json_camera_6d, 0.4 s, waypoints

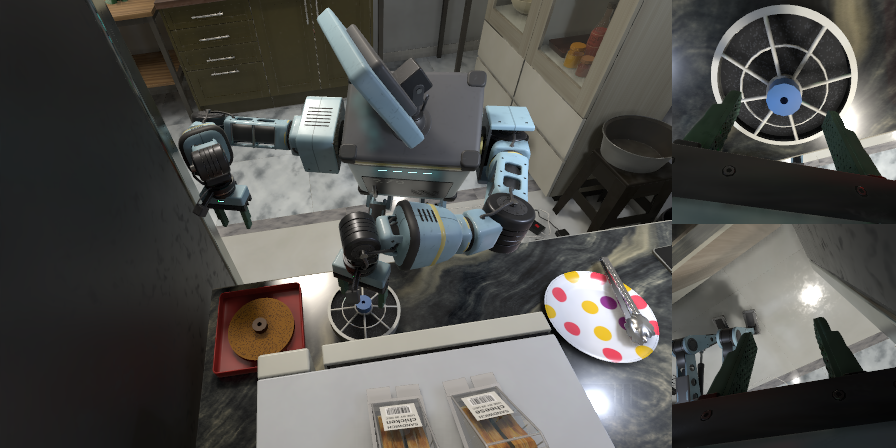R -266 -4 1018, 8 65 75, -98 -8 18, 56. L 61 160 854, 9 65 75, -90 -28 35, 80. Base. Camera 1703, -8 -65 -75
{"right": {"position": [-0.266, -0.004, 1.018], "rotation": [-0.181, 0.753, -0.633, -0.980, -0.084, 0.181], "gripper": 0.056}, "left": {"position": [0.061, 0.160, 0.854], "rotation": [-0.435, 0.703, -0.563, -0.896, -0.278, 0.345], "gripper": 0.080}, "base": [0.000, 0.000, 0.000]}

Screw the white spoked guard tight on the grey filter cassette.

{"right": {"position": [-0.266, -0.004, 1.018], "rotation": [-0.192, 0.751, -0.632, -0.978, -0.093, 0.187], "gripper": 0.057}, "left": {"position": [0.056, 0.120, 0.810], "rotation": [-0.433, 0.704, -0.563, -0.897, -0.276, 0.345], "gripper": 0.080}, "base": [0.000, 0.000, 0.000]}
